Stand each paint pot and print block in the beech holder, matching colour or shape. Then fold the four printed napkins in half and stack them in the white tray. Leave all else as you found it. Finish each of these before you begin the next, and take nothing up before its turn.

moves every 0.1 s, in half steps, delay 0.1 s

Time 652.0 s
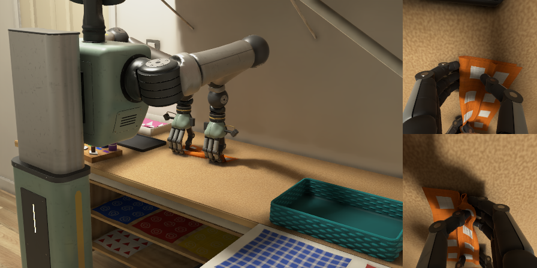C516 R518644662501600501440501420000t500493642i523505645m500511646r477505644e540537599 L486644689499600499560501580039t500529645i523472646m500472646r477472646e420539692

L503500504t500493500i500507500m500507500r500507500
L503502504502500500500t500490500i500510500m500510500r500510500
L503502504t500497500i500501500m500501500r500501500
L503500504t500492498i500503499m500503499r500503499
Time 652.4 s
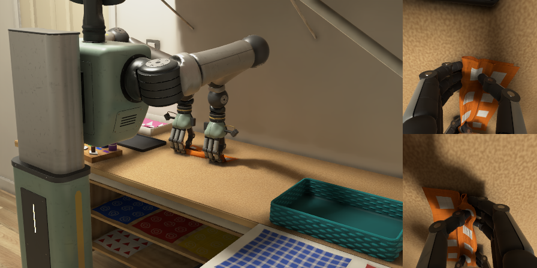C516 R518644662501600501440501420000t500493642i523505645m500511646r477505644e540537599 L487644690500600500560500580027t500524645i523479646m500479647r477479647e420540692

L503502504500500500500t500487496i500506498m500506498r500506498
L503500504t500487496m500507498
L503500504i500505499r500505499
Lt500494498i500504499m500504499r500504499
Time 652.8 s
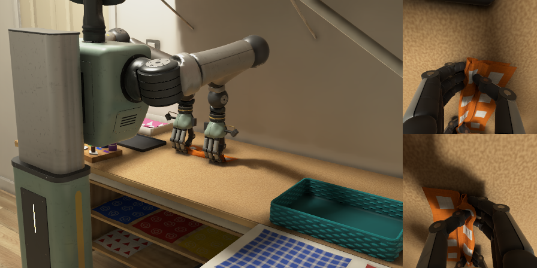C516 R518644662501600501440501420000t500493642i523505645m500511646r477505644e540537599 L488645691500600500560500580011t500513642i523484645m500484645r477484645e421540692

Lt500496499i500504500m500504500r500504500
hold
Lt500498500
Lt500501501
Lt500503502i500500501m500500501r500500501
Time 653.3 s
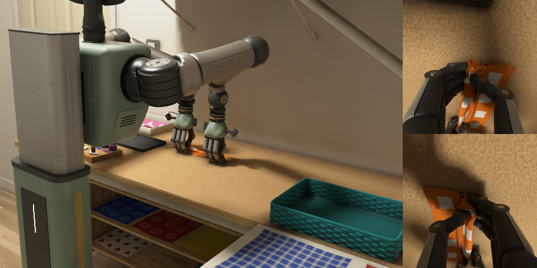C516 R518644662501600501440501420000t500493642i523505645m500511646r477505644e540536599 L488645692500600500560500580005t500510642i523488645m500487646r477488646e421540692

hold
Lt500498500i500502500m500503500r500502500
Lt500494498i500504498m500505498r500504498
L500498500t500493498i500504499r500505499
Li500503499m500504499r500504499
Lm500504499
Lt500495499i500503500m500505499r500503500
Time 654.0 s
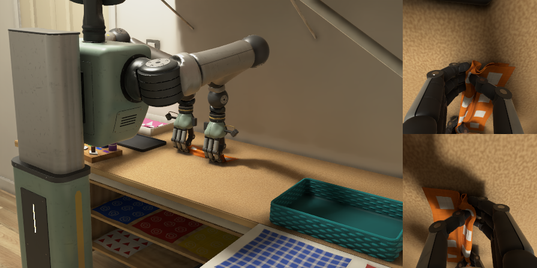C516 R518644662501600501440501420000t500493642i523505645m500511646r477505644e540537599 L488645692499600500560501580000t500507641i523491645m500489646r477491645e421540692

Lr500503499
Lt500495498m500506498
Lt500494498i500503499m500507498r500503499
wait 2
R500490500500504500500 L498490500502502498500t500494497i500503499m500508498r500503499
R502480502502506500500 L500480500502504498500
R505470503502508498500e496480499 L500470500502508498500r500503499
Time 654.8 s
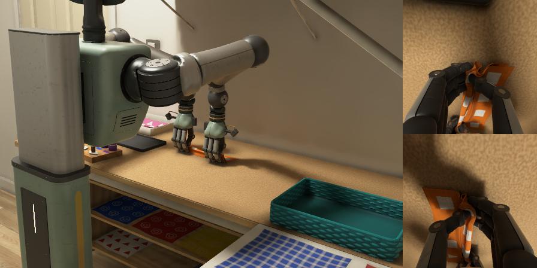C516 R518643662501600501439501421000t500493642i523505645m500511646r477505644e540536599 L488644692500600500561500580000t500506642i523494645m500488646r477493645e421539692

R505464505502508498500i500499500 L500462498504510497500t500493497
R503460506502508498500 L500460500504510497500
R503460508502508498500t500507497m500492498 L500460502504508497500r500502500
R505460507506506497500 L501460506505504495500m500509497
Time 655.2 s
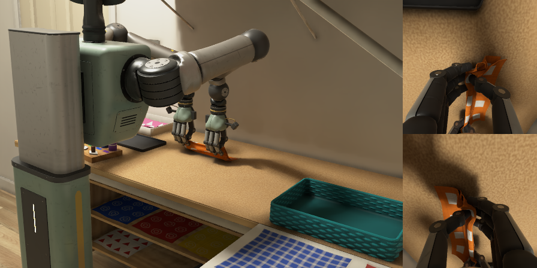C516 R519636664502600503435503424000t500494642i523504644m500511646r477504644e539531598 L488637692502600502566497575000t500506642i523495644m500488647r477495644e419535692

R503460510507502495500m500492497r500498500 L501460508507500493500i500502500
R503460508507500493500i500499500 L501462508509500493500
R501460510509498491500 L501462508509500493500r500502499
R501462510509498491500t500508497 L499460510509498493500
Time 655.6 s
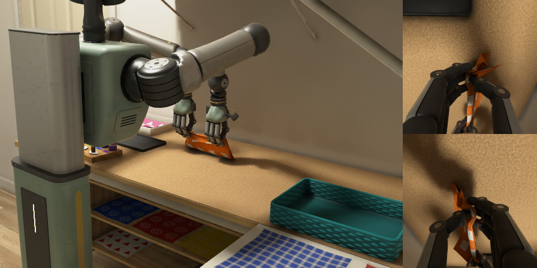C516 R520627666506600507433509426000t500494643i523504645m500511647r477504645e539527596 L489628694506600507567490574000t500506643i523496644m500488647r477495645e416529692

R502462512509500493500m500491497 L499462510509500493500
R500464514509500493500i500499499r500498499 L500464514507500493500t500492497
R499464518507500493500 L496466517507498493500e484478498
R497466521507500493500 L495466521507498493500m500510497
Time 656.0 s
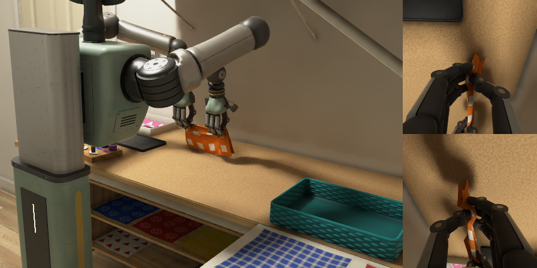C516 R521619669512598514435518427000t500494643i523503644m500512647r477504645e538522595 L489620697512598514566482573000t500506643i523496644m500488647r477496644e411525692

R495468523507500493500t500508496i500499500 L493468523507500493500i500501499
R494470525507498493500 L494470525507500495500t500492496r500502499
R494472525507498495500 L494472525507500495500
R496472525507500495500 L494472525507500493500i500501500
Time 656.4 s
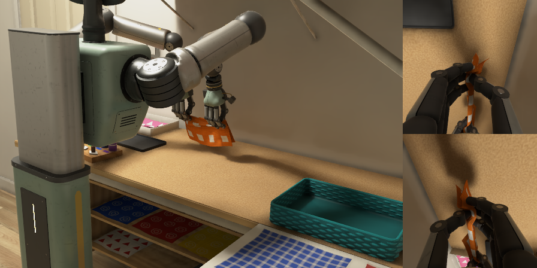C516 R520612675517597519436525427000t500494643i523502644m500512647r477504645e535519596 L489613702517597519564475572000t500505643i523497644m500488648r477496644e407521692

R496470525507500493500e478482513 L491470523507500493500r500502500
R494470525507500493500 L492470525507498495500
R493472523505500495500 L494472525507498495500
R495474523505500495500 L495474523505500495500i500501500m500511496
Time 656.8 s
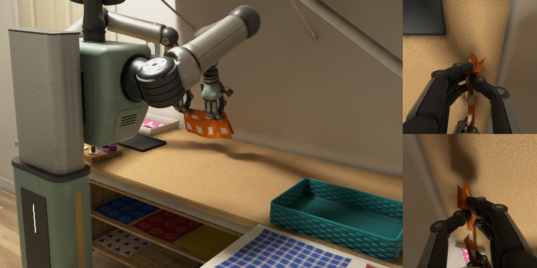C516 R519606681521595524438532429000t500494643i523502644m500512647r477504645e531515598 L487607708521595524562468571000t500505643i523497644m500488648r477496645e401518693

R497476521505500495500 L495476519505500495500r500502499
R496482515505500495500 L496480515
R497486507 L497486508504500497500
R498492502
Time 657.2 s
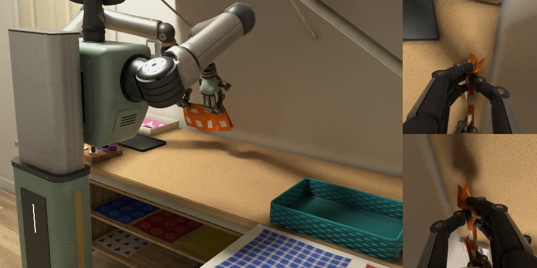C516 R518602686524593528439537430000t500494643i523502644m500512647r477504645e528513600 L486603713524593528561464570000t500506643i523498644m500488648r477497645e398517693

L498498498
hold
hold
hold
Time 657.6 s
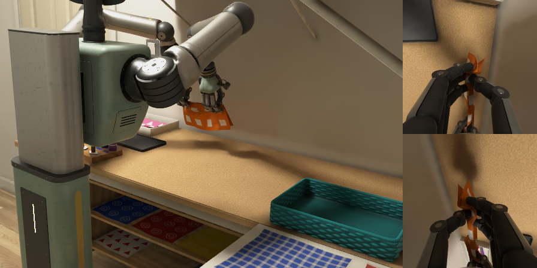C516 R518601686525593528439537430000t500494643i523502644m500512647r477504645e527513601 L486602714524593529561462570000t500506643i523498644m500488648r477497645e397517693

hold
hold
hold
hold
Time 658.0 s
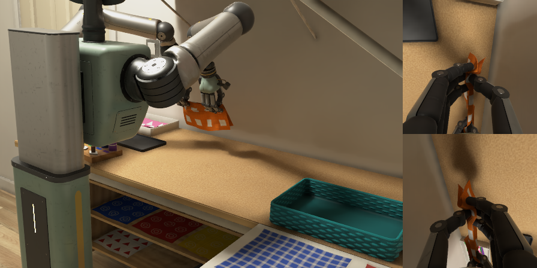C516 R518601686524593528439537430000t500494643i523502644m500512647r477504645e527513601 L486602714524593529561462570000t500506643i523498644m500488648r477497645e397517693

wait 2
R498500488 L498498488498500500500
R497500478498500502500 L495500479496500503500
R493498469495500505500 L491500469495500505500
R493500463493500507500 L491500463493500507500
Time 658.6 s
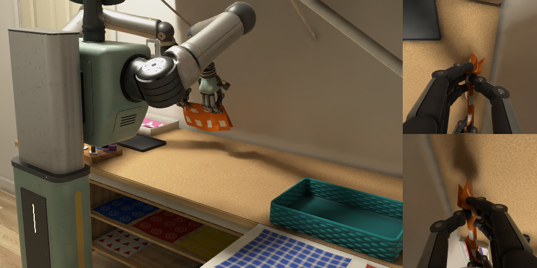C516 R517601684523593527438536430000t500494643i523502644m500512647r477504645e529513599 L485602711523594527561465571000t500506643i523498644m500488648r477497645e397516693

R492500461493498507500 L490500461493500507500
R492500459493500507500 L492500461493500507500
R492502461493500507500 L490500461493500507500
R492502461493500507500 L490502461493500507500
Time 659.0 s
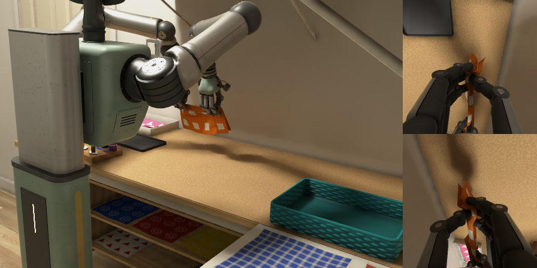C516 R515602675518596522437529428000t500494643i523502644m500512647r477504645e532512596 L484603703518596521563472572000t500506643i523498644m500488648r477497645e399516692

R490500461493500505500 L491502463493500507500
R490500461493500505500 L490502461493498507500e513492492
R490502459491500507500 L490500461493498505500e512482488
R492502461491500507500e510496484 L490500461493500505500e512478486
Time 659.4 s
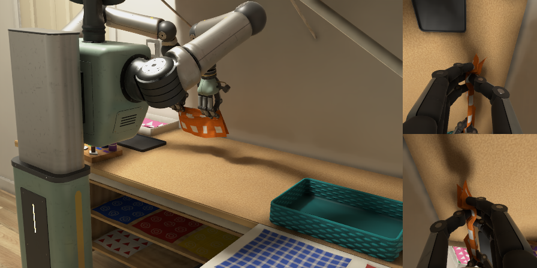C516 R513602667514598516436522426000t500494643i523502644m500512647r477504645e535512592 L482604694513598516564479574000t500506643i523498644m500488648r477497645e401515691

R492500461493500507500e504486483 L490500461493500507500e512486488
R490502461493500507500e499482482 L490502461493500507500e513496494
R489502463493500507500e502488486 L489502463493500507500
R487504464493500505500 L485504464493500507500
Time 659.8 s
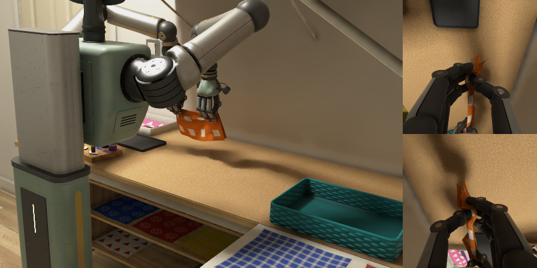C516 R512603658509599511435514425000t500494643i523502644m500512647r477504645e536509587 L480604686509599511565486575000t500505643i523498644m500488648r477497645e403511689

R483504466493500505500 L481506466493500505500
R479506467495500505500 L477508469493500505500
R475508469495500505500 L476508471495500505500
R475510469495500505500 L476510471495500505500
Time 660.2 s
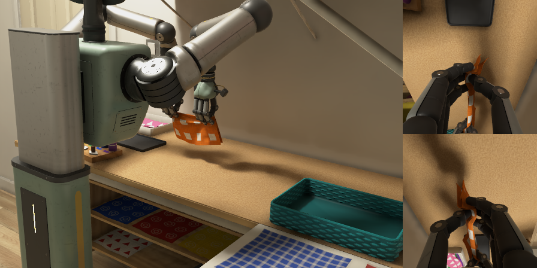C516 R508605651505600506435508425000t500494643i523502644m500512647r477504645e538509585 L476606679505600506565493576000t500505643i523498644m500488648r477497645e404512689

R476510471495500505500 L474510471495500505500
R476512471495500505500 L474512471495500505500
R478516475495500505500 L478516475495500505500
R483522482495500505500 L483522482
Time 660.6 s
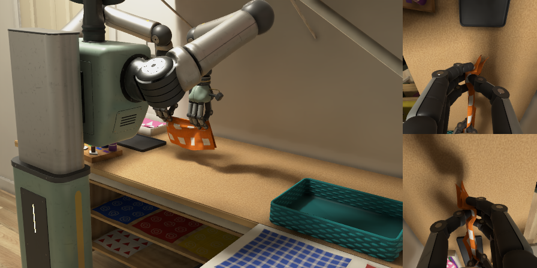C516 R503608645502600502435503424000t500494643i523502644m500512647r477504645e540511584 L471609672501600502565498576000t500505643i523498644m500488648r477497645e402513690

R495528495 L495528497498500502500
R507532507500500500500 L507530507
R516528516502500498500 L514528516502500498500
R519522521504500497500 L519522521503500495500e512510500
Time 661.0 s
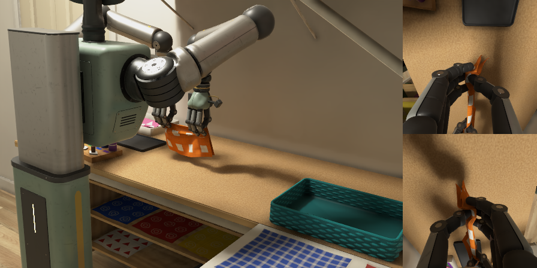C516 R503614645500600500435500424000t500494643i523502644m500512647r477504645e540515586 L471615673500600501565500576000t500505643i523498644m500488648r477497645e404517691

R521518521505500495500 L519518521503500495500
R521516521505500495500 L520516523505500495500
R522518523505500495500 L522516523505500495500
R524518525505500495500 L522516525505500495500
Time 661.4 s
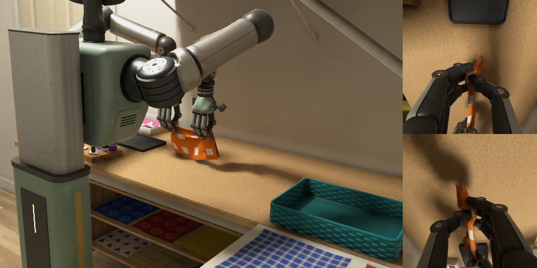C516 R507618650503600503435505424000t500494643i523502644m500512647r477504645e540518589 L475619678503600504565495576000t500505643i523498644m500488648r477497645e407519692

R522516523509500493500 L522516525507500493500
R522512523513500490500 L522514523511500490500
R522512523514500488500 L522510523514500488500
R522512523514500486500 L522510523516500486500e499518508
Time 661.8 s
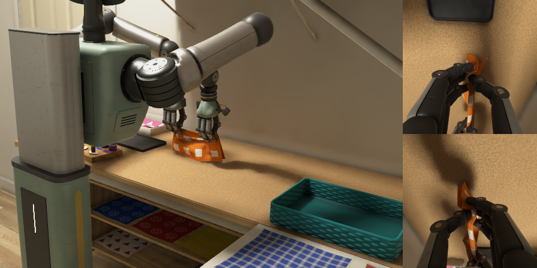C516 R513622657509599511435514425000t500494643i523502644m500512647r477504645e540520590 L481623684508599510565487575000t500505643i523498644m500488648r477497645e409521692

R522512523516500486500 L520512523516500486500
R520514523516500486500 L520516523516500486500
R519522518511500490500 L519520519513500490500
R516526514505500495500 L514526516505500495500
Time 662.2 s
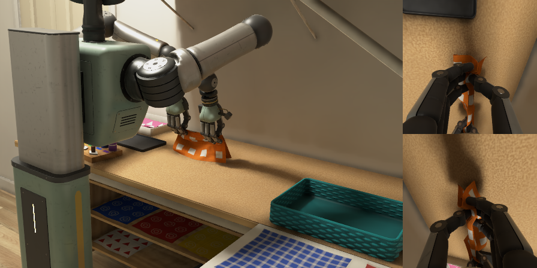C516 R517625662519596521437528427000t500494643i523502644m500512647r477504645e540522592 L486626690518596522563472573000t500505643i523498644m500488648r477497645e409525693

R512532512 L512532514
R510534511500500502500 L510534511498500500500
R509534509495500507500 L508532511495500505500
R512532510489500510500 L510532511489500510500
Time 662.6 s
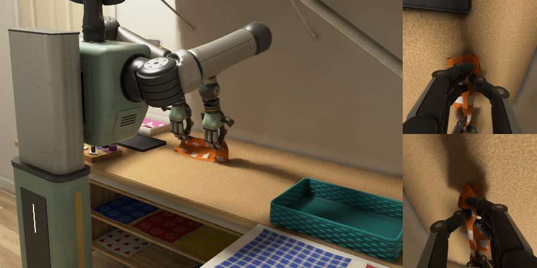C516 R520633665518596522437528427000t500494643i523502644m500512647r477504645e541527594 L488634693518596522563472573000t500505643i523498644m500488648r477497645e412529694

R512532510486500512500 L512532510486500512500
R510530511484500512500 L510530511484500512500
R507522509486500512500 L507522509486500512500
R507514505488500512500 L505514507488500512500
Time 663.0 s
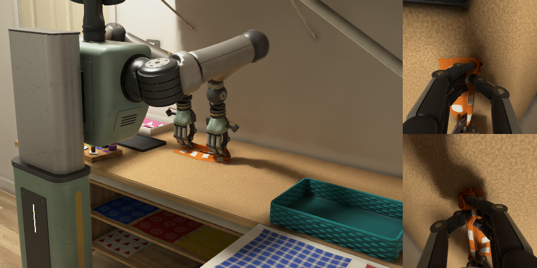C516 R523640668510599511435514425000t500494643i523502644m500512647r477504645e539532599 L491641696509599511565486575000t500505643i523498644m500488648r477497645e417535693

R504508501491500509500 L503508504491500509500
R502506500495500505500 L500506500493500505500
R500504500496500503500 L500502498496500503500
Rr500498499
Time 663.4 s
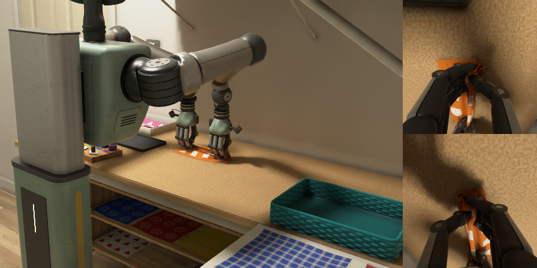C516 R523642669504600505435506424000t500495643i523502644m500512647r477504644e538535601 L491643696504600504565495576000t500505643i523498644m500488648r477497645e422538691

R500500498
hold
hold
hold
R500488498 L498488498
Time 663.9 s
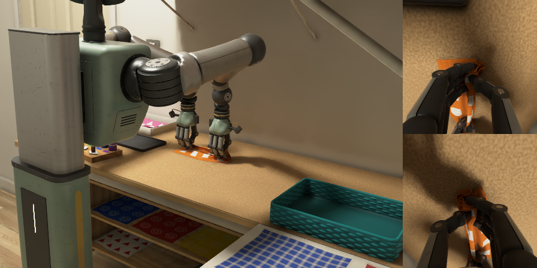C516 R523642669503600504435505424000t500495643i523502644m500512647r477503644e538536602 L492643696503600504565495576000t500505643i523498644m500488648r477497645e422538691

R497476496 L496476499
R495464495502500498500 L495464497502500498500
R495456495 L493456495e492470497
R497452496504500497500 L495452495504500497500
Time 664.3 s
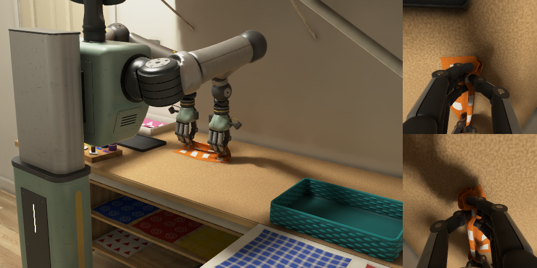C516 R523636668504600505435506424000t500495643i523502644m500512647r477503644e538533600 L491637696504600505565493576000t500505643i523498644m500488648r477497645e421535691

R499452496506500497500 L497454496506500497500
R500452498505500495500 L498454498505500495500
R500454500505500493500e495468491 L498454502505500495500
R499454504507500493500 L499454504507500495500
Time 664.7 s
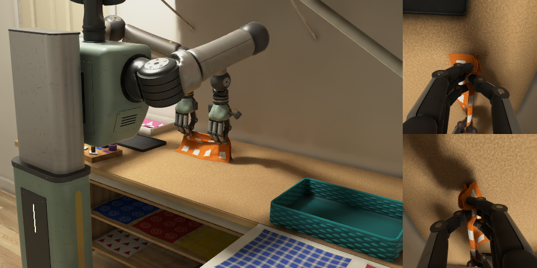C516 R523626668507599508435511425000t500495643i523502644m500512647r477503644e539527597 L491627696507599508565489575000t500505643i523498644m500488648r477497645e417528691

R499452506507500495500 L499454504507500493500
R497454510507500495500 L497456510507500493500
R494460515507500493500 L494458517507500495500
R491464522507500493500 L491462523507500495500
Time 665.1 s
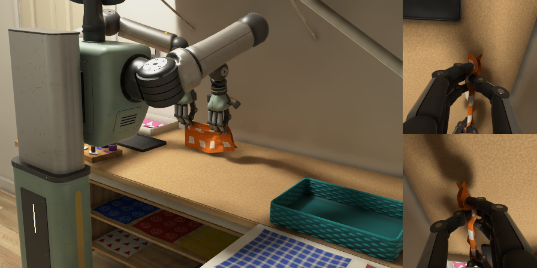C516 R523617671512598514436518425000t500495643i523502644m500512647r477503644e538520595 L491618698512598514564482574000t500505643i523498644m500488648r477497645e413523691

R490466528507500493500 L490466528507500493500
R490466530507500493500 L488468530507500493500
R490468530507500495500 L488468530507500493500
R488468530507502495500 L488468530507500493500
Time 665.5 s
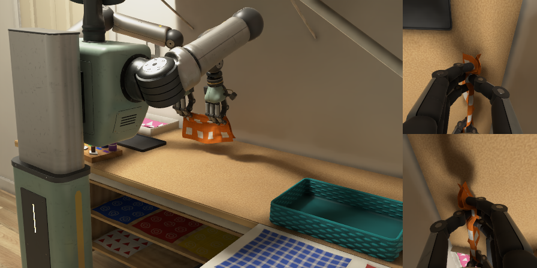C516 R521609677517597519437525427000t500494643i523502644m500512647r477503644e534517597 L489610705516597519563475573000t500505643i523498644m500488648r477497645e407519692

R488468528507502493500 L490468530507500495500
R490470526507500493500 L490472528507500495500
R493474523507500495500 L491474523507500495500
R494480517506500497500 L492480517505500495500
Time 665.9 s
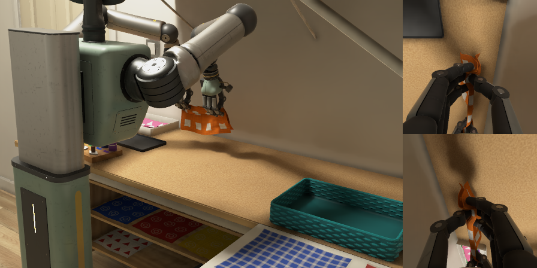C516 R519603684521595524438532428000t500494643i523502644m500512647r477503644e529514600 L487604711521595524562468572000t500505643i523498644m500488648r477497645e401516692

R495486511504500497500 L495486511
L497492505
hold
hold
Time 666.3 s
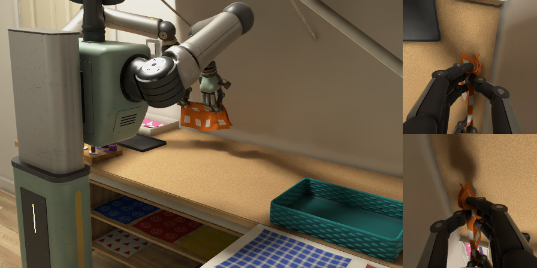C516 R518601686522594526438534429000t500494643i523502644m500512647r477503644e527513601 L486602714522594526562466571000t500505643i523498644m500488648r477497645e398516692

hold
Lt500497498i500494502m500502499r500494502
R500498498 L500498498t500494496i500495501m500508497r500495501
Li500495501r500495501
